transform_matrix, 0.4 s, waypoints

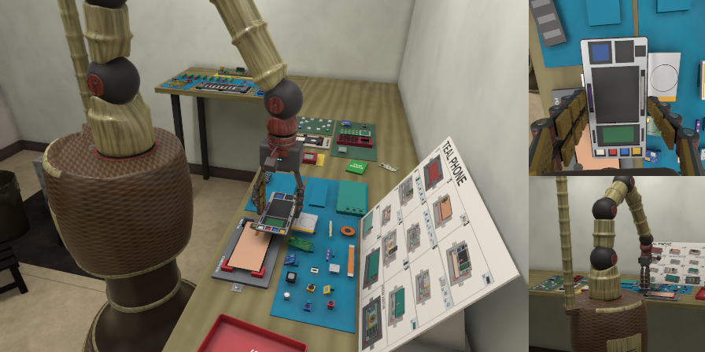R 317 -381 62, 1 1 -100, 72 -70 0, 77. Camera -65 -991 577, 42 75 -51, 88 -48 2
matrix: 0.696 0.718 0.013 0.317 0.718 -0.696 0.009 -0.381 0.015 0.003 -1.000 0.062; gripper: 0.077

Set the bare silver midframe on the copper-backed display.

matrix: 0.676 0.737 0.006 0.234 0.737 -0.676 0.005 -0.419 0.008 0.001 -1.000 0.051; gripper: 0.074
